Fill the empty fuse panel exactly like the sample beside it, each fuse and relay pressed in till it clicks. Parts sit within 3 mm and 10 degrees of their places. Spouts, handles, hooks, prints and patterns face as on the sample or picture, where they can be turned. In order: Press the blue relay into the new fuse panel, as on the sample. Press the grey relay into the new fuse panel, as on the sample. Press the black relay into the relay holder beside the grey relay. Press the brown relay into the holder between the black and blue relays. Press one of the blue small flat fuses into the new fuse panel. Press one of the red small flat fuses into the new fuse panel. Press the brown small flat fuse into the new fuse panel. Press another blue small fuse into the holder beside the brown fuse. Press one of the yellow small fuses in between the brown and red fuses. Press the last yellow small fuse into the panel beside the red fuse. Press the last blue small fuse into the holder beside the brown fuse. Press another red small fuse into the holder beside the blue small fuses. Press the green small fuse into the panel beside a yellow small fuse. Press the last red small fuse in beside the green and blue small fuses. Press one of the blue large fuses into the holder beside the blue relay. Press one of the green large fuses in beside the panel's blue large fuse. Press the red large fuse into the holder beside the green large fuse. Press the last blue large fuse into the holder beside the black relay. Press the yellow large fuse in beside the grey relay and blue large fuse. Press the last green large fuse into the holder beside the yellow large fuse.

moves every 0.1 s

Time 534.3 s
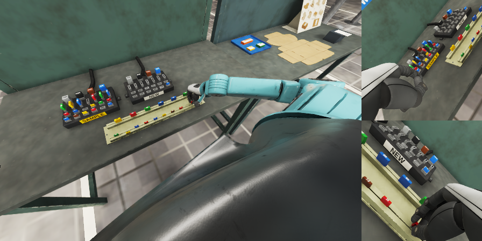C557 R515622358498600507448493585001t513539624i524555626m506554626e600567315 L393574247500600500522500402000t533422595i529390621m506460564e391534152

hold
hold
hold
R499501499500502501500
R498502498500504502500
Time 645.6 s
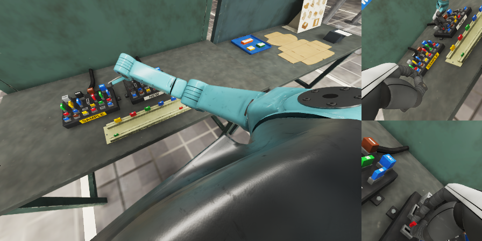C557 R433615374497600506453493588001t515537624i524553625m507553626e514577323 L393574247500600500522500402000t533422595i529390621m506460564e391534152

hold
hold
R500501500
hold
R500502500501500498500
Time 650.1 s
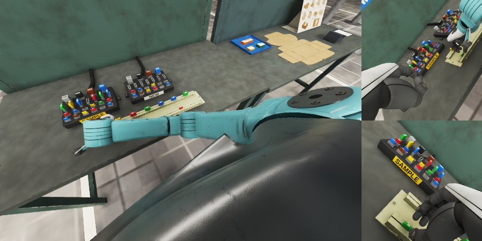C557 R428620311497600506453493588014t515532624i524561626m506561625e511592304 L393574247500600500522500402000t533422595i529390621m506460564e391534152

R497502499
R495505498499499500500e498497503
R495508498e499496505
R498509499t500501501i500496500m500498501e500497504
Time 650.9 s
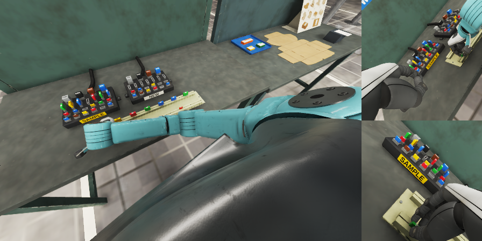C557 R427624310497600505452494587005t515536625i524555626m506556626e510591306 L393574247500600500522500402000t533422595i529390621m506460564e391534152

Ri500498499m500494499
Rt500506498i499496498m500498498
Rt501511496i498494498m500497497
R500499500t501514495i498492498m500495497
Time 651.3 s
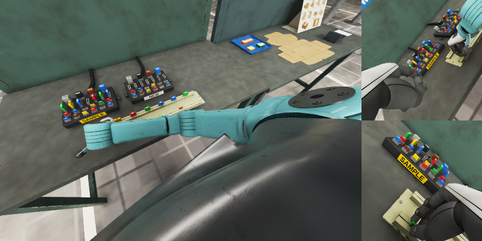C557 R427624310497600505452494587002t515538625i524554626m506554625e510591305 L393574247500600500522500402000t533422595i529390621m506460564e391534152

R501493502i498492497
R503486507
R510483520m499494497
R517484534
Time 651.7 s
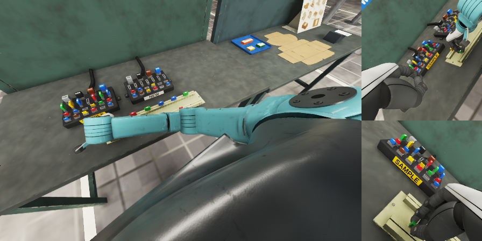C557 R429619314497600506452494587000t515538624i524553626m507555625e511590309 L393574247500600500522500402000t533422595i529390621m506460564e391534152

R522487543e524494527
R524488548e527492527
R525489549e528492524
R525491549501500500500e528492522
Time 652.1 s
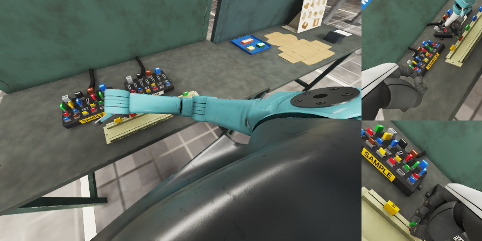C557 R438614334497600505452494587000t515538624i524553626m506555625e522587319 L393574247500600500522500402000t533422595i529390621m506460564e391534152

R525493549e528491520
R525493549e527490518
R525494550e525489516
R525495550500501500500e524489514
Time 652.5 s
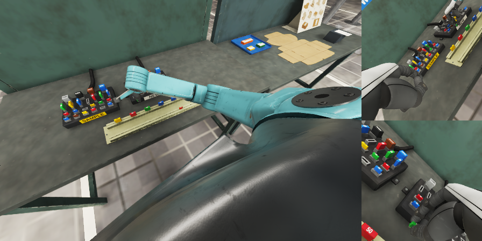C557 R449611355497600506452493587000t515538624i524553626m506555625e534583328 L393574247500600500522500402000t533422595i529390621m506460564e391534152

R525496550
R525497550
R525499550
R525501549
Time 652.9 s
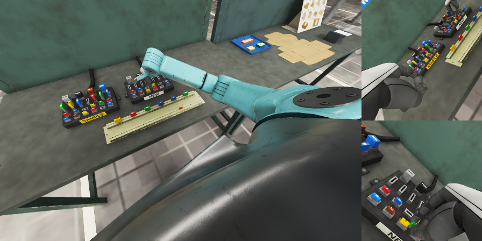C557 R460610377497600506452493588000t515538624i524553626m506555625e542578332 L393574247500600500522500402000t533422595i529390621m506460564e391534152

R523506544
R519510538
R512513524
R505513510
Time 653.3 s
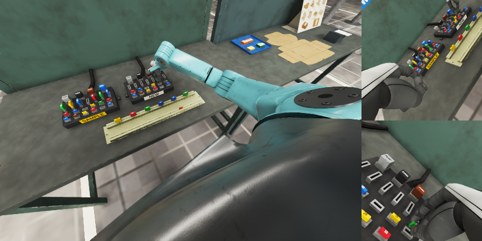C557 R467613392497600506452493588000t515538624i524553626m506555625e545576334 L393574247500600500522500402000t533422595i529390621m506460564e391534152

R501509502t503513495
R500504500501500500500
hold
hold
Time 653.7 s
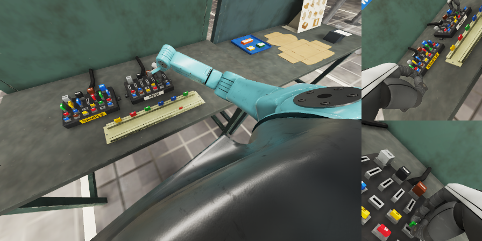C557 R468616394497600507452493588000t516538624i524553626m506554625e545577333 L393574247500600500522500402000t533422595i529390621m506460564e391534152

R500500500500502500500
R501501500500503500500
R500502500
R500504500
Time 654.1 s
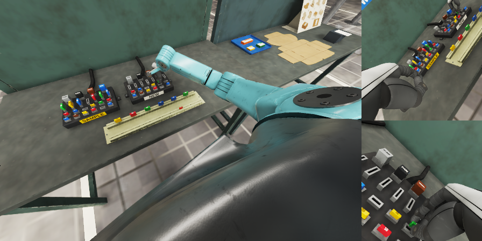C557 R468616394497600507455493589000t516538624i524553626m506554625e545577333 L393574247500600500522500402000t533422595i529390621m506460564e391534152

R500505499
R501505499
R501504499
hold
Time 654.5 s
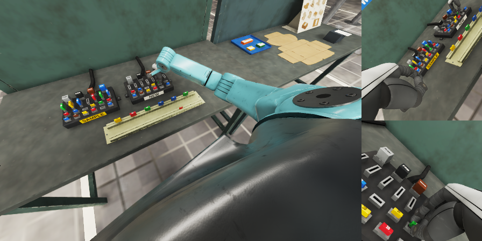C557 R468618394497600507455492589000t516539624i524553626m506554625e545578333 L393574247500600500522500402000t533422595i529390621m506460564e391534152

R500503500
hold
R500504500t502516494i497491496m500492496
R501507499t504526489i496486494m499488494
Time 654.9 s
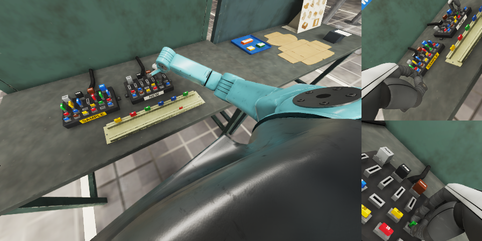C557 R468618394497600507455492589000t516539624i524553625m506554625e545578333 L393574247500600500522500402000t533422595i529390621m506460564e391534152

R502511499499500499500t505531485i496483492m499485492
R503514499
R503516499t505530485i498481491
R504515500i502480491m504489493
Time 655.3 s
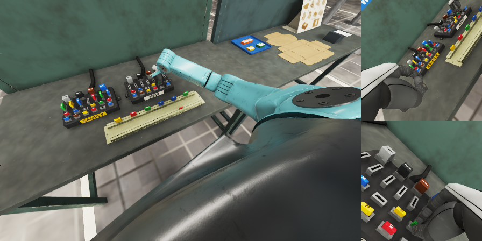C557 R468619394496600507454492589000t514540623i519554625m501551624e545578333 L393574248500600500522500402000t533422595i529390621m506460564e391535152

Rt505530485i501482492m504488494
hold
R500513498
R499512497t500523490i502485494m498493496
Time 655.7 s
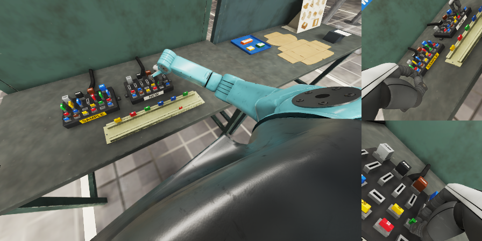C557 R469620394496600508455492589000t519540623i518554625m507549623e545578333 L393574247500600500522500402000t533422595i529390621m506460564e391535152

R499508497t500508497i502495498m500498498
R499504498t500499500i500501500m501501500e501498502
R499502498t500498500m501502500e501497502
R499499498t500498500i499501500m500502500
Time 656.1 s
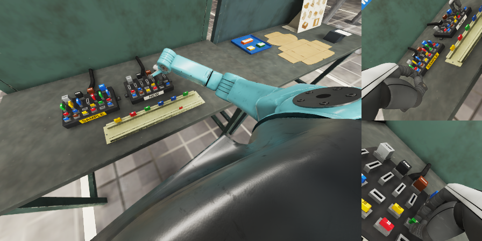C557 R470619393497600507455493589000t519539623i520557626m507551623e546577333 L393574247500600500522500402000t533422595i529390621m506460564e391534152

R499491497t500498500i499502500m500502500
R501483495t499494500i499505499m501507500
R508479486t498495501i501504499m500509501
R518483475t497496501i502503499m500508502
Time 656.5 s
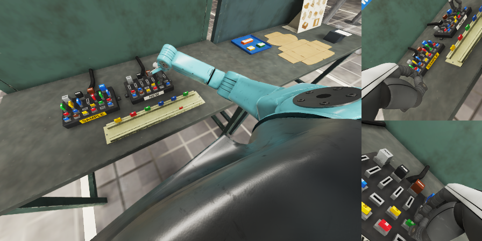C557 R471614391497600506455493589010t518535624i520561625m507558623e549577333 L393574247500600500522500402000t533422595i529390621m506460564e391534152

R527492466i502501500m500504502
R531498461500499500500t498499500i502499500m500501501
R532504459i502499500
R533507458499499500500e544497488
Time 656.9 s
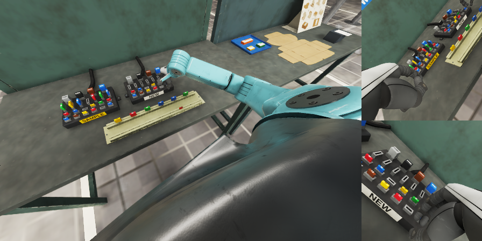C557 R483612375497600507454492588014t516533624i523562625m507562625e566578330 L393574247500600500522500402000t533422595i529390621m506460564e391534152

R533509458i501500500e542493488
R532511459
R529512463499499500500
R525512468
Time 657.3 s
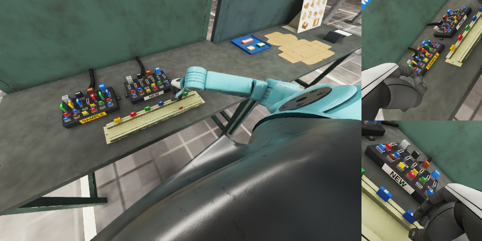C557 R495616359496600507453492588014t516533624i524561625m507562625e583575324 L393574247500600500522500402000t533422595i529390621m506460564e391534152

R517511478
R510510487
R505506494
hold
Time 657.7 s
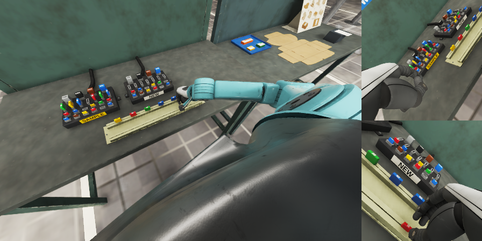C557 R502620351496600506453493588014t516533624i524561625m507562625e589573321 L393574247500600500522500402000t533422595i529390621m506460564e391534152

hold
hold
hold
R497503498
R494506497500499499500
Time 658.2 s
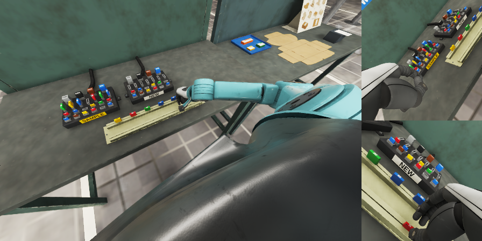C557 R501621350497600506452493588014t516533624i524561625m507562625e589574321 L393574247500600500522500402000t533422595i529390621m506460564e391534152

R495508498
R497508499500500500500t500502500i500498500m500497500
R499508499t500504500i500495500m500495500
R500506500m500495500
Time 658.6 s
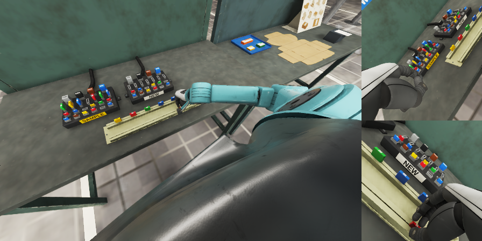C557 R500624350497600506452493588010t516534624i524560625m507559625e587577320 L393574247500600500522500402000t533422595i529390621m506460564e391534152

Rt499504500i500495500m500494500
R499500500t499503500i500495500m500494500
Rt500499500i500495500m499494500
Rt500502499i500499499m499498499
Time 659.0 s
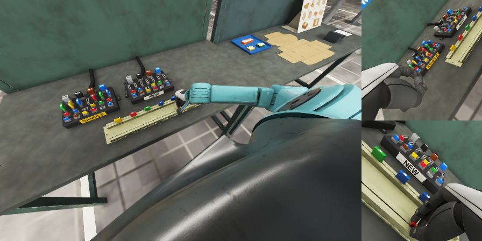C557 R500624350497600506452493588003t515535625i524554626m507553626e587577320 L393574247500600500522500402000t533422595i529390621m506460564e391534152

Rt501508498i499498499m499497498
R500499500t502514496i499497498m500496497
R500492501t502514495i499495498m500495497
R498485505t501513496i499494498m499493497
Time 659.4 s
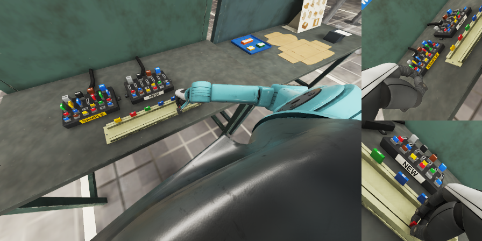C557 R500622350497600506452493587001t515538624i524554625m507554626e587576321 L393574247500600500522500402000t533422595i529390621m506460564e391534152

R491481518
R485480532
R480481542
R478484546
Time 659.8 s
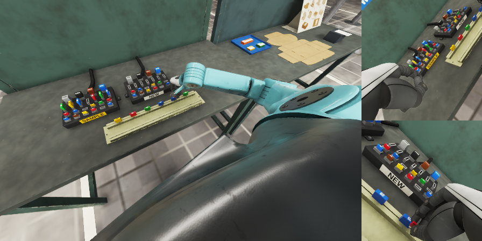C557 R493614365497600506452494588001t515538624i524554625m506553626e580576325 L393574247500600500522500402000t533422595i529390621m506460564e391534152

R477487547e469498516
R477490548
R477493549501500501500
R477497547
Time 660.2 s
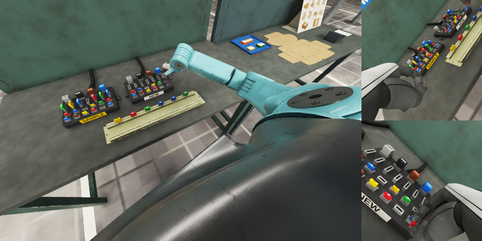C557 R483610385497600505452494588001t515538624i524554625m506553626e565575332 L393574247500600500522500402000t533422595i529390621m506460564e391534152

R480503543
R483510536
R490514522
R497515509
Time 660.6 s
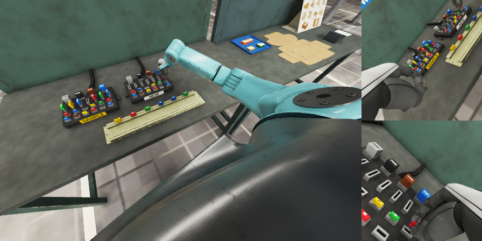C557 R477614398497600505452494588001t515538624i524554625m506553626e552575335 L393574247500600500522500402000t533422595i529390621m506460564e391534152

R500510502
R500505500501501500500
hold
hold
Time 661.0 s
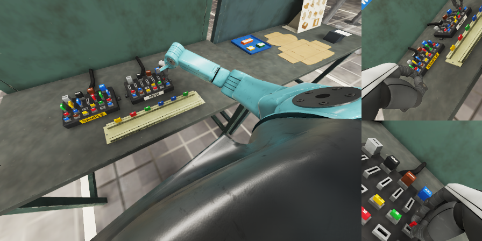C557 R477616398497600507453493588001t515538624i524554625m506553626e551576334 L393574247500600500522500402000t533422595i529390621m506460564e391534152

R500501499501499499500
R501501499501498498500
R500502500
R500503500
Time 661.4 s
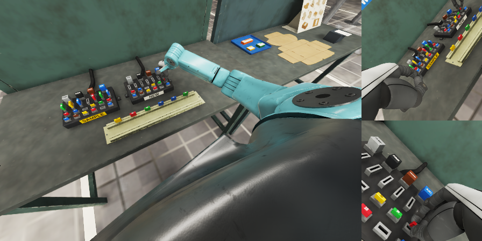C557 R477617398498600507451493587001t515538624i524554625m506553626e551576334 L393574247500600500522500402000t533422595i529390621m506460564e391534152

R500505500
R501506499
R501505499
hold
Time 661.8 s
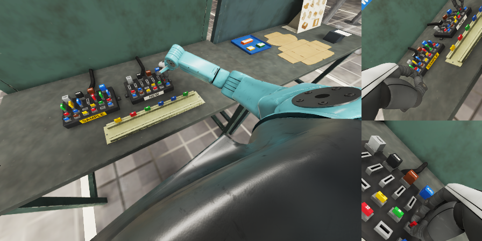C557 R477618398498600508451492587001t515538624i524554625m506553626e551576334 L393574247500600500522500402000t533422595i529390621m506460564e391534152

hold
R502508499t501520492i497489496m500489494
R502512499t503530485i496484492m499484490
R503515499t503531484
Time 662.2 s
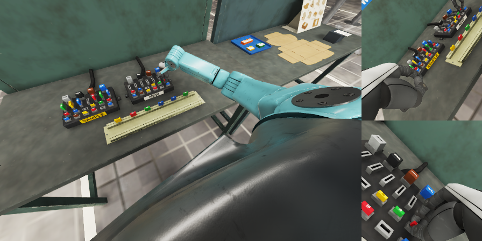C557 R477619399497600508451491587000t515539624i524553625m507553625e551577334 L393574247500600500522500402000t533422595i529390621m506460564e391534152

R503516498m498485491
R503516498t504530485i496485493
Ri496486494
hold
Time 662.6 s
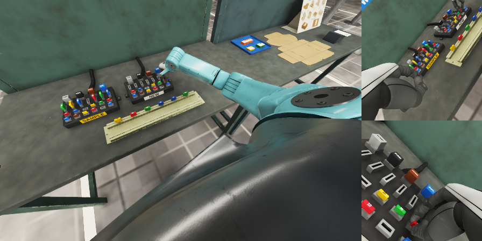C557 R477620399497600509451491587000t515539624i525553625m505553624e552577334 L393574248500600500522500402000t533422595i529390621m506460564e391535152

hold
R503508498t502516494i498493497m500492496
R503504498t500499500i501500500m500499500
R503502499i501500500m500500499
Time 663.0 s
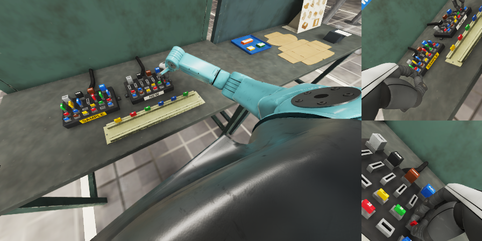C557 R477619398498600508451492587002t515538624i526555625m506554625e552577333 L393574247500600500522500402000t533422595i529390621m506460564e391534152

R503499499m500499500
R502491498t500500499i500500499m500500499
R502482495500500498500t500499500i500500499m500500499
R506480484501500497500t500493500i500507499m500507499
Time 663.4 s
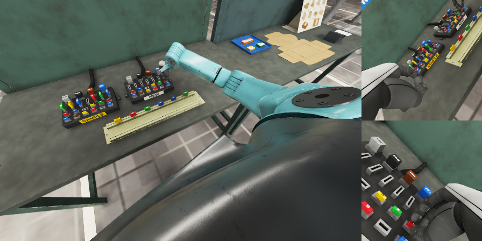C557 R478614396500600508451493587004t515537623i526556625m506556624e553576334 L393574247500600500522500402000t533422595i529390621m506460564e391534152

R513486471501501496500t500493501i499508500m500508500e521497500
R518497459501501494500
R520506453501501493500i498502501
R519511453500501493500
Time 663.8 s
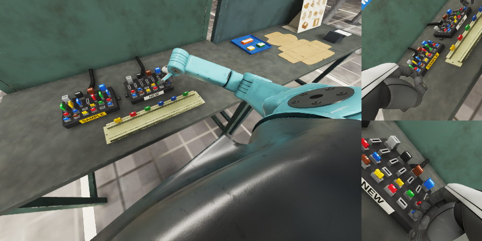C557 R486614379508599510452495587018t515531624i525564626m506563625e563576332 L393574247500600500522500402000t533422595i529390621m506460564e391534152

R517512457500501494500t500499500i499500500m501500501
R513511468500500495500
R508508480500500497500
R504504491
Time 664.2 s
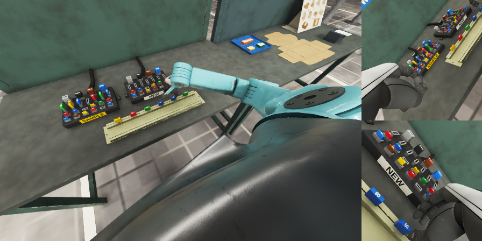C557 R491617367513598511452497588019t515530624i524564625m507563626e569579329 L393574247500600500522500402000t533422595i529390621m506460564e391534152

hold
hold
hold
R497504498500500499500
R494508497
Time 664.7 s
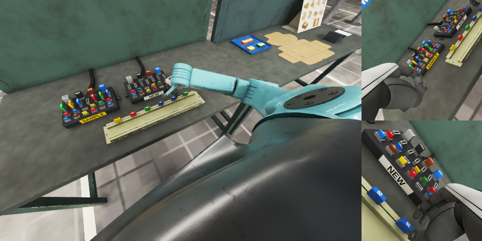C557 R491618366514598511452497588019t515530624i524564625m507563626e569579329 L393574247500600500522500402000t533422595i529390621m506460564e391534152

R494511498
R497512499t500502500i500497500m500496500
R499510499t500504500i500495500m500494500
R500506500t500504500i500495500m500494499
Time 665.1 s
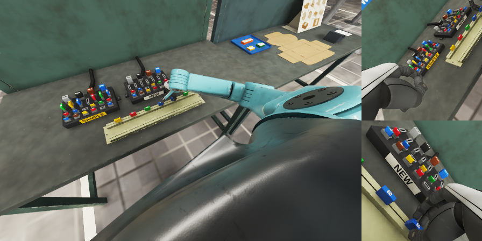C557 R490623365515598511452498588014t515532624i524561625m507560626e567581327 L393574247500600500522500402000t533422595i529390621m506460564e391534152

R500503500t500504500i500495500m500494499
Rt500504500i500495500m500494500
Rt500502500i500495500m499500500
Rt500499500i500494500
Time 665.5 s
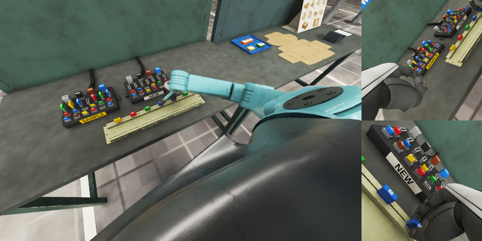C557 R490623366514598511452497588007t515534625i524556626m507556626e567581327 L393574247500600500522500402000t533422595i529390621m506460564e391534152

Rt500507498i499497499m499496498
R500499500t501514495i498494497m500492497
R500490500t502520493i497492496m500490496
R500478500e500490507
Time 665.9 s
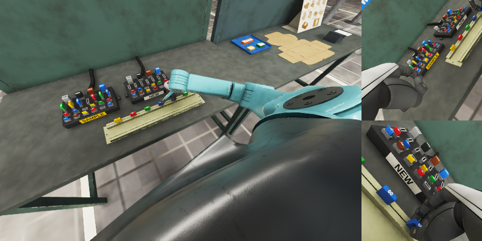C557 R489622365515598511452498588004t515536624i524555626m507555625e567581328 L393574247500600500522500402000t533422595i529390621m506460564e391534152

R500467500
R500461500
R500467500499500500500
R500479500
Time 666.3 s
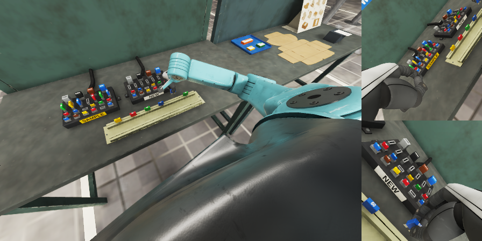C557 R490607365514598510452498588004t515536624i524555626m507555625e566576331 L393574247500600500522500402000t533422595i529390621m506460564e391534152

R500490500
R500497500
hold
hold
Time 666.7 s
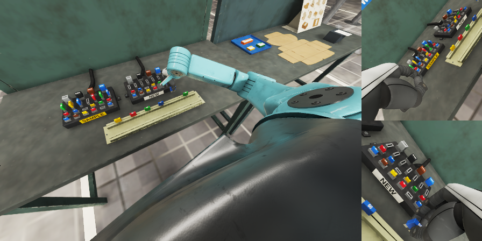C557 R490605365514598510452498588004t515536624i524555626m507555625e565575332 L393574247500600500522500402000t533422595i529390621m506460564e391534152

B504499500
B516497500
B531495500
B544493499
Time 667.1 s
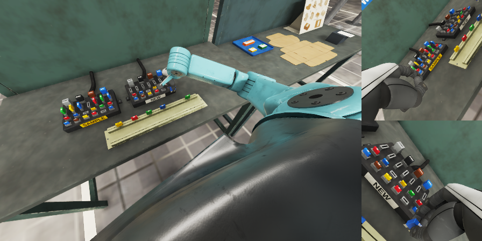C557 R489604366514598510452498588004t515536624i524555626m507555625e565575333 L393573248500600500522500402000t533422595i529390621m506460564e391534153

B550492499
B548493499
B539494500
B525496500
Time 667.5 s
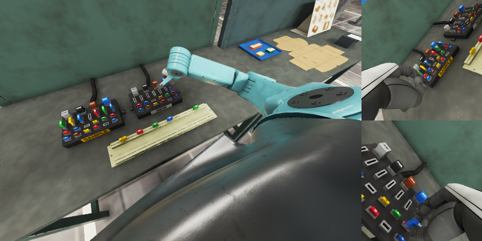C557 R490605365515598510452498588004t515536624i524555626m507555625e567575330 L394574247500600500522500402000t533422595i529390621m506460564e392534150

hold
hold
hold
hold
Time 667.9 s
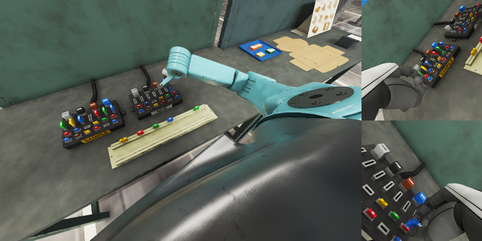C557 R489604366514598510452498588004t515536624i524555626m507555625e565575333 L393574247500600500522500402000t533422595i529390621m506460564e391535152

hold
hold
Rt502517494m499490495
hold
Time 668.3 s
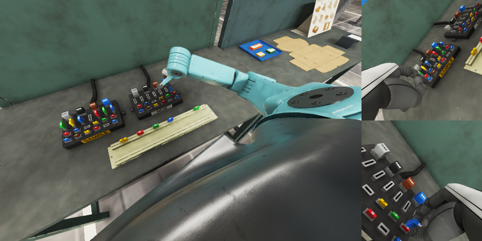C557 R489605365514598510452498588004t515536624i524555626m507554625e565575332 L393574247500600500522500402000t533422595i529390621m506460564e391534152

hold
R500501503500492500500
R499501506500485500500
R500501507500482500500
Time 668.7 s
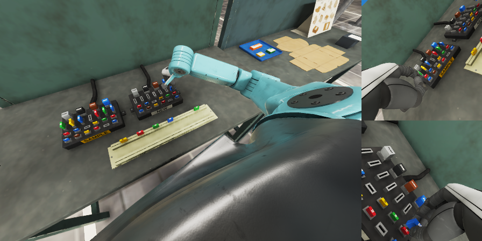C557 R489605367513598512440498580004t516536624i524555626m507554625e568574332 L393574247500600500522500402000t533422595i529390621m506460564e391534152

R499501507500481501500
R499502507500481501500
R500502507500482500500
R500502507500482500500
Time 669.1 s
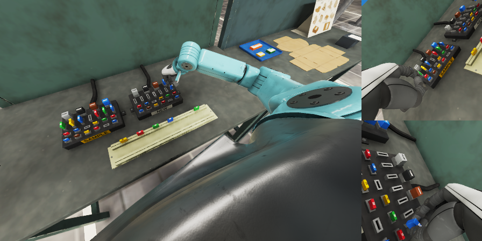C557 R489606370509598515420498560004t516536624i524555626m507554625e573571332 L393574247500600500522500402000t533422595i529390621m506460564e391534152

R499502507500481501500
R499502507500481501500
R499502507500482500500
R500502508500482500500
